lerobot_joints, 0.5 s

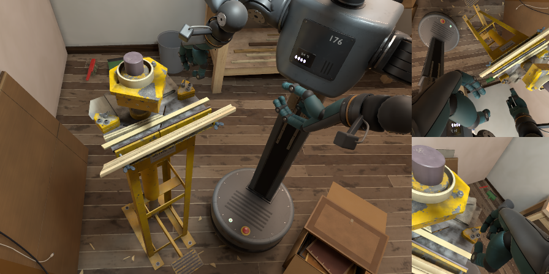R joints -30 130 40 142 -71 97 3, 269 -261 1126, 13 5 -99, -33 -94 -9, 11, tips 17 29 106, 18 65 108, 6 44 75, -10 40 66, -21 40 59. L joints 115 61 -106 129 144 -50 124, 286 -4 1222, -26 -97 0, 0 0 100, 30, tips 15 -24 124, 23 -69 125, 6 -69 125, -10 -40 66, -21 -39 60. Torso joints 836. Camera 776 98 1650, -53 -31 -79, -58 81 8
{"right_j1.pos": -30.4, "right_j2.pos": 129.6, "right_j3.pos": 40.0, "right_j4.pos": 142.2, "right_j5.pos": -71.1, "right_j6.pos": 97.4, "right_j7.pos": 3.1, "right_grip.pos": 11, "right_thumb_x.pos": 17.3, "right_thumb_y.pos": 28.9, "right_thumb_z.pos": 106.2, "right_index_x.pos": 17.8, "right_index_y.pos": 65.2, "right_index_z.pos": 108.0, "right_middle_x.pos": 5.9, "right_middle_y.pos": 43.6, "right_middle_z.pos": 74.7, "right_ring_x.pos": -10.1, "right_ring_y.pos": 40.3, "right_ring_z.pos": 66.2, "right_little_x.pos": -21.3, "right_little_y.pos": 39.5, "right_little_z.pos": 59.4, "left_j1.pos": 115.1, "left_j2.pos": 61.3, "left_j3.pos": -105.8, "left_j4.pos": 128.8, "left_j5.pos": 144.4, "left_j6.pos": -50.0, "left_j7.pos": 124.1, "left_grip.pos": 31, "left_thumb_x.pos": 14.7, "left_thumb_y.pos": -24.1, "left_thumb_z.pos": 124.1, "left_index_x.pos": 23.2, "left_index_y.pos": -69.0, "left_index_z.pos": 125.1, "left_middle_x.pos": 6.2, "left_middle_y.pos": -69.0, "left_middle_z.pos": 125.1, "left_ring_x.pos": -9.8, "left_ring_y.pos": -40.1, "left_ring_z.pos": 66.0, "left_little_x.pos": -21.1, "left_little_y.pos": -38.8, "left_little_z.pos": 59.7, "t1.pos": 835.8}

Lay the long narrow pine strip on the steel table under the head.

{"done": true}
